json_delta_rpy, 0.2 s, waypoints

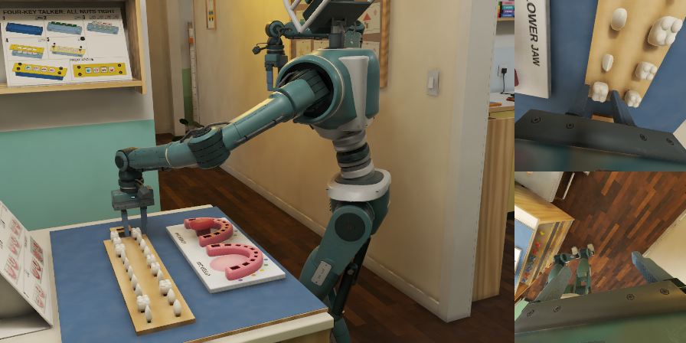R 335 -345 1165, 0 0 -100, 0 -100 0, 110. L 516 374 827, 0 -1 -100, 73 69 0, 39. Base. Camera -327 1579 1371, 35 -90 -26, -93 -36 -2

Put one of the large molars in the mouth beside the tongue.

{"left": {"position": {"x": 0.1, "y": -0.1, "z": 0.1}, "rotation": {"roll": 0.0, "pitch": -0.1, "yaw": 0.0}, "grip": 0.19}, "base": {"forward": 0.0, "left": -0.1, "turn_left": 0.0}}
